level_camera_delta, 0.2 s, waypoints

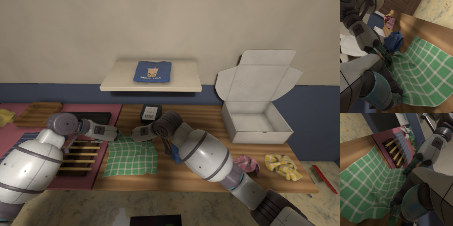R -121 621 473, -1 87 49, -100 0 -1, 0, tips 20 50 153, 30 65 156, 6 62 155. L -280 616 475, -1 87 50, -100 -1 0, 0, tips 21 -45 154, 30 -62 155, 6 -61 154. Base. Head 0 43. Camera 1504, 0 68 73, 100 0 0

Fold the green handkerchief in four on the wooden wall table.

R503493488502500500500t503514495i499487495m500494497 L498494487503500500500t502483495i499511496m500503498 B500500500 E499500
